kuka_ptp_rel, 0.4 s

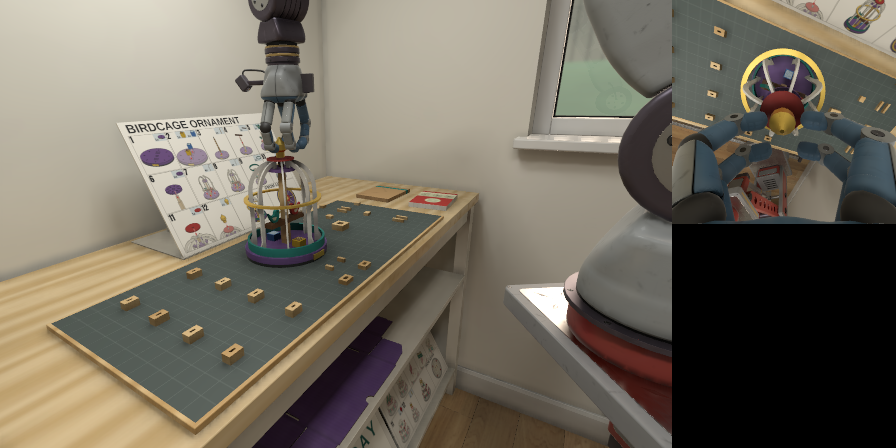R joints 44 25 96 0 59 60, 694 -390 1010, 0 0 -100, -25 -97 0, 32, tips 19 -23 131, 18 24 130, -18 22 130, -18 -21 130. Torso joints 378. Base. Camera 641 311 1105, -4 -94 -33, -100 5 -2

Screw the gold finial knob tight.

PTP_REL {A1 0.67, A2 1.81, A3 -3.04, A4 0.04, A5 1.49, A6 -51.24}
GRIP(30.6)
SET_ring({ring_x 0.0, ring_y -1.1, ring_z 1.3})
